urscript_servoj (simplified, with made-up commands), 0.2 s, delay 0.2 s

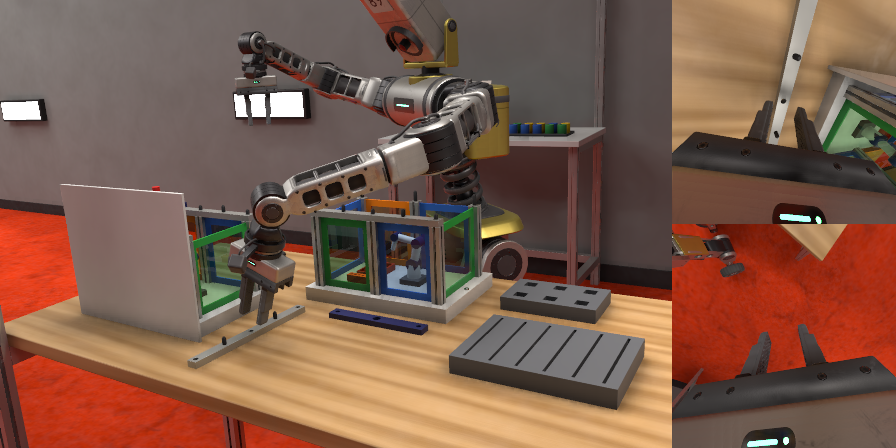R joints 117 74 -89 99 -78 115 -58, 380 -400 316, 0 0 -100, 100 -9 0, 39. L joints 80 52 -94 62 -76 64 42, 561 363 50, 18 -25 -95, 56 -77 31, 32. Torso joints 421. Base. Camera 722 1487 477, -27 -93 -24, -95 29 -7
right: servoj([2.0351, 1.2927, -1.5566, 1.7262, -1.3604, 2.0016, -1.0037])
right: rq_move(165)
left: servoj([1.3909, 0.9119, -1.6438, 1.0869, -1.3279, 1.1120, 0.7252])
left: rq_move(182)
set_torso([0.421])
set_base([0.000, 0.000, 0.0000])

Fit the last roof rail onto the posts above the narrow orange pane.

left: servoj([1.4664, 0.7335, -1.7418, 0.9562, -1.4562, 1.2936, 0.8413])
set_base([0.000, 0.000, -0.0003])
